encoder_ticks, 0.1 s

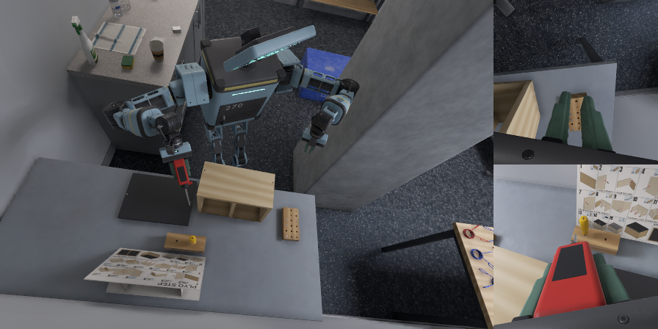R joints 39 81 2 132 74 -86 41, 421 -403 1184, 66 0 -75, 0 -100 0, 42. L joints 111 53 -87 117 -89 92 20, 435 233 1096, 15 0 -99, 70 71 10, 14. Torso joints 493. Base. Camera 855 -442 2058, -39 30 -87, 37 92 15
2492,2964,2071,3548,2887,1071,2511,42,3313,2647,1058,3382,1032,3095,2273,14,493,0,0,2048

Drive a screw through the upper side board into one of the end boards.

2474,2965,2091,3551,2889,1071,2511,32,3314,2648,1058,3385,1033,3096,2275,14,493,17,6,2122
